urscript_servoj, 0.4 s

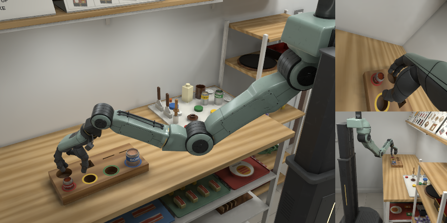R joints -71 45 69 -10 -78 15, 349 717 113, 1 0 -100, 58 82 1, 57, tips 20 18 149, 31 94 150, 8 95 150, -13 48 79. Torso joints 638. Base. Camera -670 796 928, 79 -35 -51, -40 -92 2
servoj([-1.2352, 0.7793, 1.2037, -0.1800, -1.3528, 0.2559])
rq_move(128)
set_thumb([0.020, 0.018, 0.149])
set_index([0.031, 0.094, 0.150])
set_middle([0.008, 0.095, 0.150])
set_ring([-0.013, 0.048, 0.079])
set_torso([0.638])
set_base([0.000, 0.000, 0.0000])

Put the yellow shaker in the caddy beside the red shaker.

servoj([-1.1205, 0.6475, 1.5122, -0.1317, -1.5250, 0.1615])
rq_move(127)
set_thumb([0.020, 0.017, 0.149])
set_index([0.031, 0.093, 0.150])
set_middle([0.008, 0.094, 0.150])
set_base([0.000, 0.000, 0.0003])
